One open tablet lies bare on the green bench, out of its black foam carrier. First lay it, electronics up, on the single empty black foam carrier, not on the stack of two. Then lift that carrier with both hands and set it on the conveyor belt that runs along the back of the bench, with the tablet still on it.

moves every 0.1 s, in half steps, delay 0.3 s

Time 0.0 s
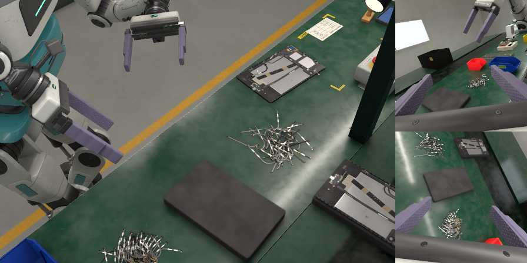C548 R454674398568573495529468410128e368676363 L468686471503507400401514498128e415719578

hold
Le509488521
Le522468551
Le530454566
Le530446564
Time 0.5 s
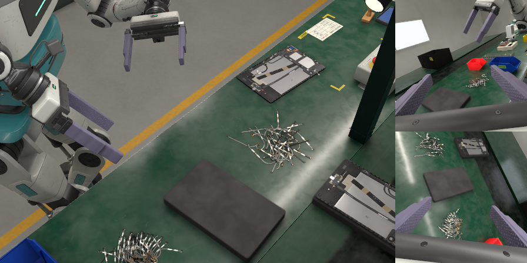C548 R454674398568573495529468410128e368676363 L468686471503507400401514498128e415719578

Le531444558
Le530442550
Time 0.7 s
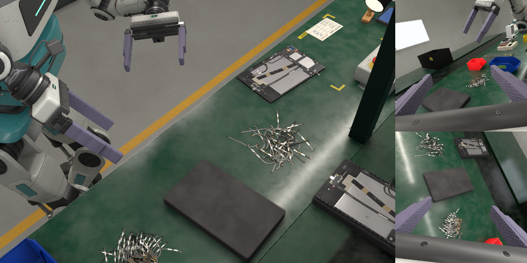C548 R454674398568573495529468410128e368676363 L468686471503507400401514498128e417716583

Le529442544
Le526444536
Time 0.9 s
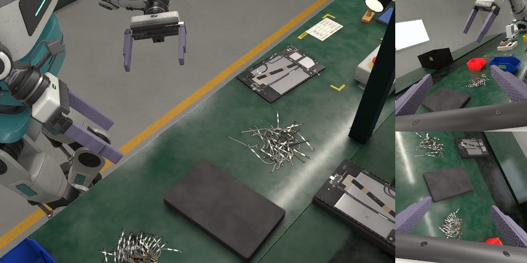C548 R454674398568573495529468410128e368676363 L468686471503507400401514498128e421710590

Le524446529
L500500500e523448525
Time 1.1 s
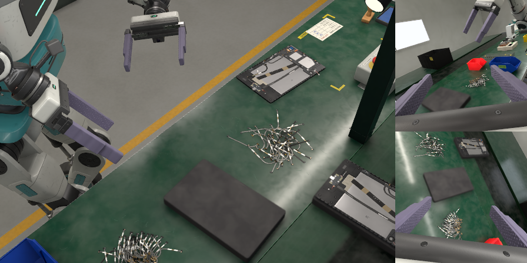C548 R454674398568573495529468410128e368676363 L468686471503507400401514498128e424704596

Le514464516
hold
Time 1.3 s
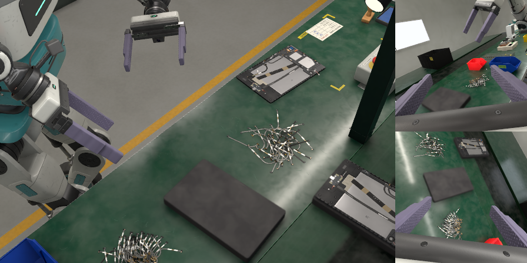C548 R454674398568573495529468410128e368676363 L468686471503507400401514498128e427698600

hold
hold
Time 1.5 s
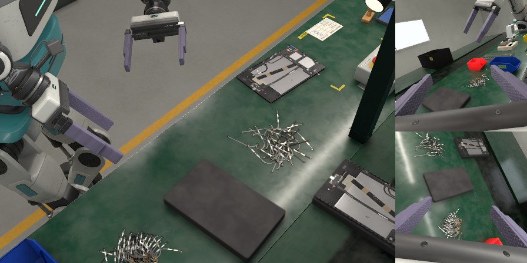C548 R454674398568573495529468410128e368676363 L468686471503507400401514498128e430692603

R504504502504502501488 L505502495499498504488
R510510503506504501460 L512506487499494508460
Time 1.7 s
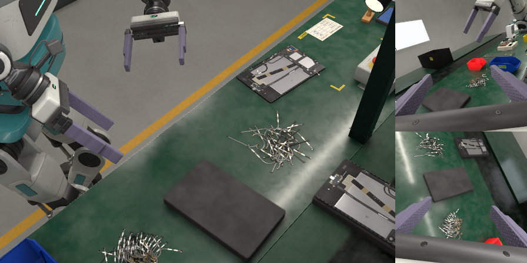C548 R454674398568573495529468410128e368676363 L468686471503507400401514498128e430690603

R517518506512508500500 L523510475498490514500
R523526511518512500460 L531514466497488520460
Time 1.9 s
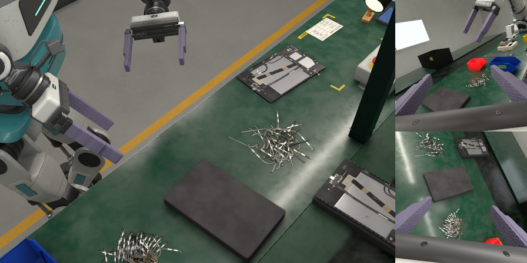C548 R454675398568573496529468410128e368676363 L468686471503507400401514498128e430690603

R530534514522516501500 L538516458499484526500
R534538515524518501460 L542518453498480528500
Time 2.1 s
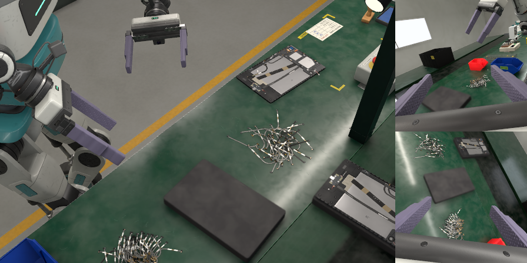C548 R456676398568573496527471408128e368676363 L470687469506507400401510495128e431690603

R534538515526518499460 L545522451496480530460
R536538515526518499471 L545524451496480530460
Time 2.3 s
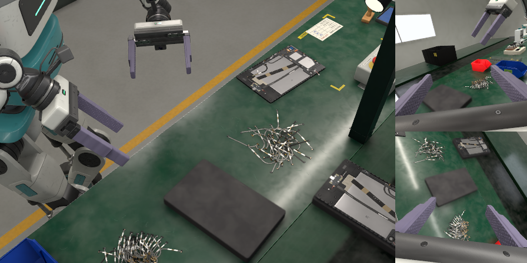C548 R457678399567574498523476406109e368677363 L472688466509506401400504492128e433690600

R536540515526518501500 L544524453498480530466
R537538511526518501500 L544524457498478530500
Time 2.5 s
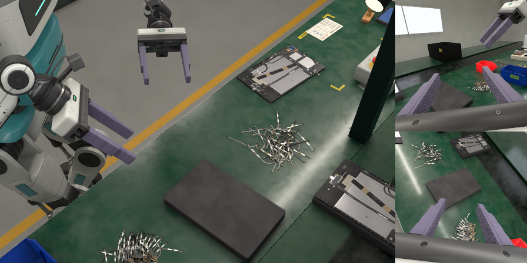C548 R462684401567574501515487402059e369677363 L478690459517507402402490483081e438687596

R537538511526518499500 L544528459498478530500
R537540509526518499500 L544530459498480530500
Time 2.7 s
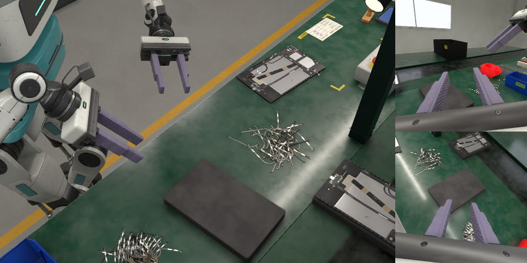C548 R465687402567574503510495401040e369678364 L482692455521507403404481478053e443683592

R537540507526518499500 L539532461498480530500
R537540507526518499500 L537532460498480530500
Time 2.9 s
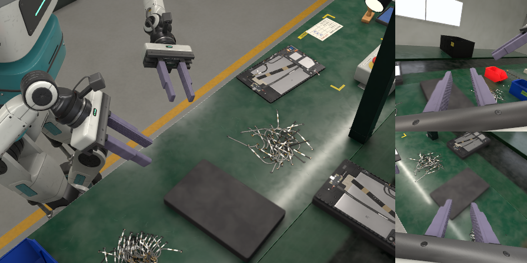C548 R470692404567574506501507400040e370679364 L487695448529510405411467469039e449675586

R538540505526518501500 L537532462498480530500
R538542501526518501500 L535534464498478530500
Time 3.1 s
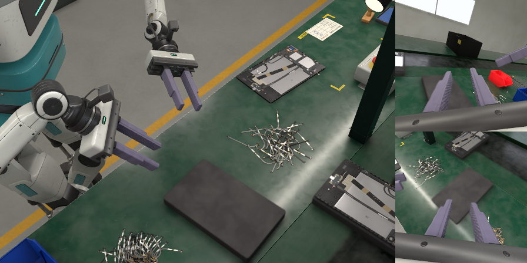C548 R474697405567573509494517402040e372683365 L492699444535512407417457463039e453671579

R538542499526518499500 L535536466498478530500
R537544497524518499500 L530538468496480530500
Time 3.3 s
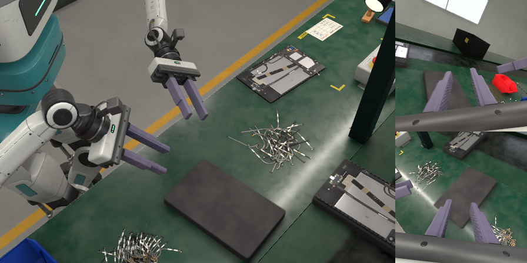C548 R479701405568572511487527405040e373687367 L496702439540516410426448458039e455669572

R539544495524520501500 L530538472496480530500
R539542495526520501500 L530540472498480530500
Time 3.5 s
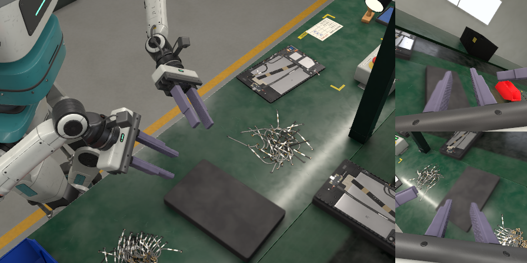C548 R482705405568572513482534408040e375691370 L499705437544519412433441454039e456667565

R539542493526518499500 L530542472498480530500
R539544491526518499500 L528542473498480530500
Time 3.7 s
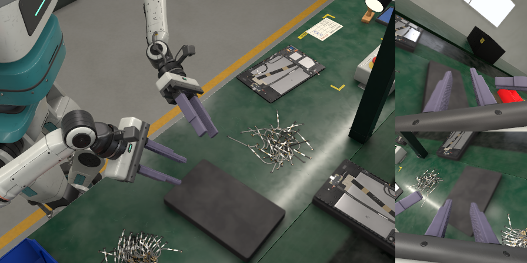C548 R487711405570570516475545414040e376696372 L503710432549524416447432449039e457668559

R540546489526518501500 L525544477498480530500
R540544487524518501500 L525544477496480530500
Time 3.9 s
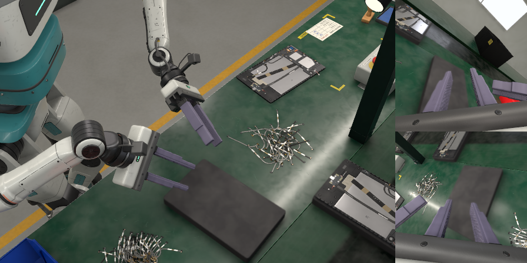C548 R490714404570569517469551419040e377700375 L506714430551528419456427447039e457667553

R540544487524520501500 L523546477496478530500
R540544487524520499500 L521548478498480530500
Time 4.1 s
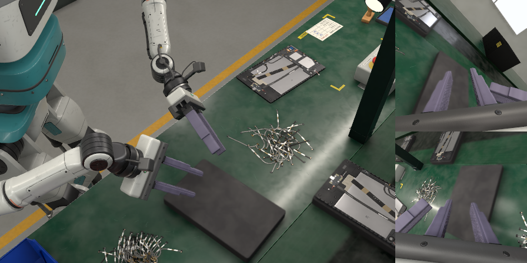C548 R495719403572567519464559427040e378703379 L509718427554533423469423445039e456667546

R536540486522516499500 L518542482498482528500
R530534488520514501500 L516534484497484522500
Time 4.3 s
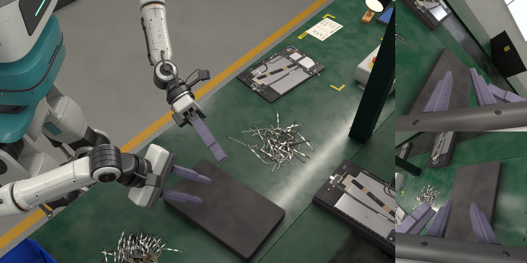C548 R499724402572566521459565436040e380706382 L512723424555539426482419444039e455668540

R521522491514510500500 L512524487498488516500
R513514494508508501500 L507516493501494510500
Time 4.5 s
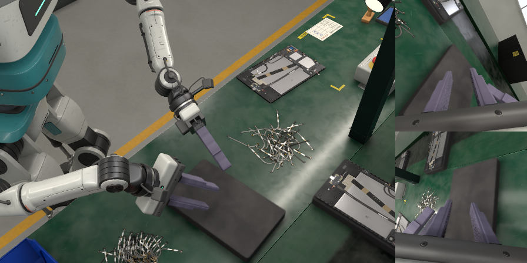C548 R504729401574564522455571445040e382709385 L514728421556544430496417444039e453668533

R506506497
L500502500500498502500
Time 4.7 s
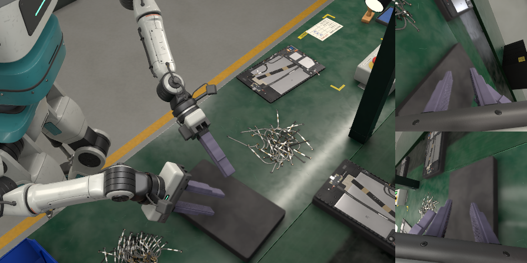C548 R508734399575562523452575455040e384711388 L516733419556549433508417445039e451668527

R500500500
hold
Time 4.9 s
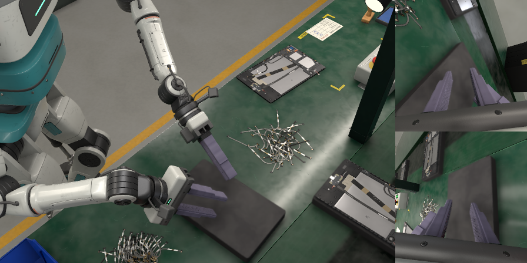C548 R509734398576561523451576458040e385712389 L517734419556551434512417445039e449667524

R500502500
R500508500 L500508500
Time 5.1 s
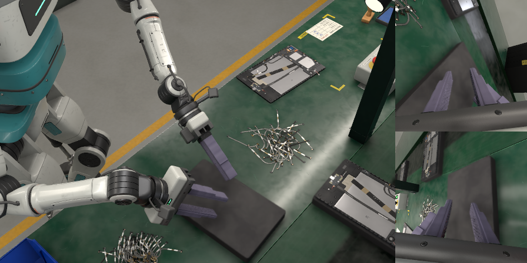C548 R509735398576562523450576458040e385712389 L517734419556551435513417446039e449667523

R500518500 L500516500
R498528502 L498528502e494534503
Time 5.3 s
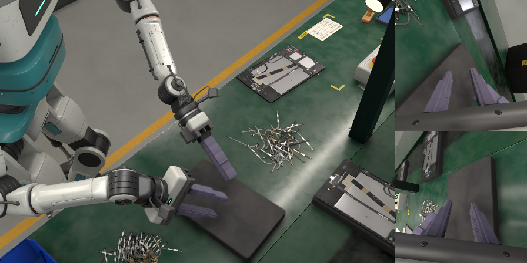C548 R509735398576562522450576458040e385712389 L517734419556551435513417446039e449667523

R493532507 L493532507e496538512
R481522524500498498500 L483526526e509528541
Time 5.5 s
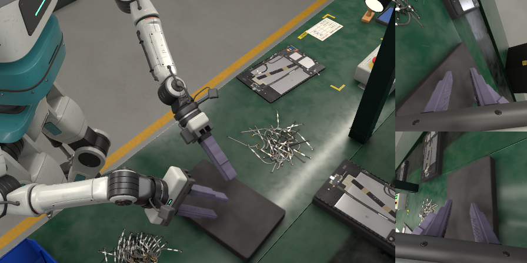C548 R509736398576562522450576458040e385712389 L517735419556551435513417446039e449668523

R468514542500496500500 L468518542
R456514561502494502500 L458514557
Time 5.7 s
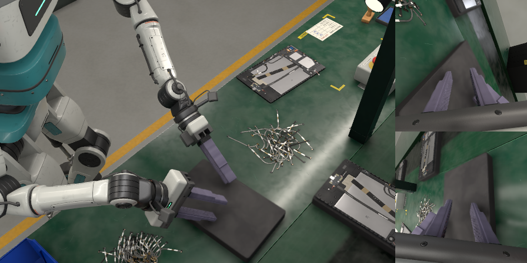C548 R509739399575562522450576458040e385713390 L516739419556551435513417446039e448671523

R449512568 L451510566
R446510572501494504500 L447508568
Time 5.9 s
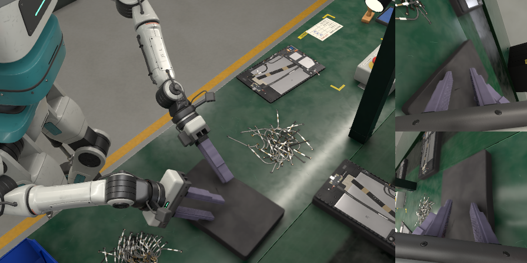C548 R507740400576561522452577458040e382714390 L515740421556551435512417446038e449674527

R446510572501494504500 L447508568
R446510572503494504500 L449508568
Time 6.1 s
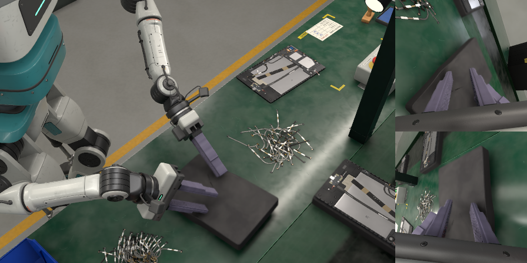C548 R502740407576560524453577456040e378715392 L510740428556550434512416447038e452676535

R446510572503494504500 L449510568
R446510572503492504500 L449510568
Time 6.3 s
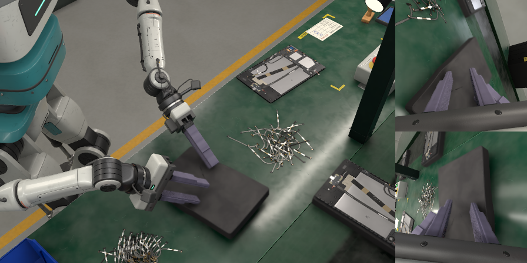C548 R497740414576560524454576455040e374717393 L505740434557550434512416447038e453677545

R446510572503492504500 L447510568
R444510572 L447510570
